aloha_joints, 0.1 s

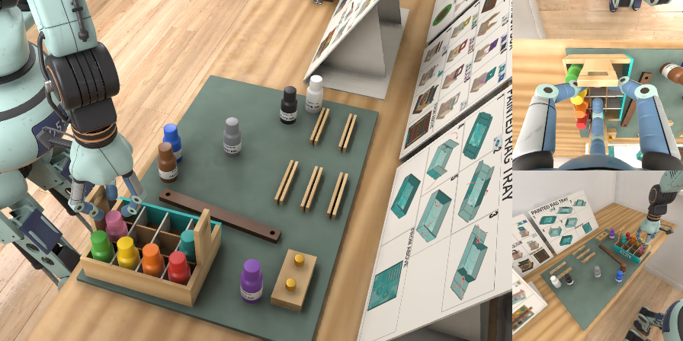R joints 37 21 120 8 33 -100, 312 -249 125, -1 0 -100, 55 84 -1, 32, tips 0 -24 146, 21 12 146, -20 12 146. Torso joints 270. Base. Camera 676 -772 821, -17 68 -72, 97 26 2
[0.640, 0.364, 2.100, 0.140, 0.573, -1.747, 0.23, 0.000, -0.024, 0.146, 0.021, 0.012, 0.146, -0.020, 0.012, 0.146, 0.270, 0.000, 0.000, 0.000]

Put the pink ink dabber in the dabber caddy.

[0.619, 0.325, 2.003, 0.113, 0.707, -1.682, 0.27, 0.000, -0.027, 0.146, 0.023, 0.013, 0.146, -0.022, 0.013, 0.146, 0.270, 0.000, 0.000, 0.000]
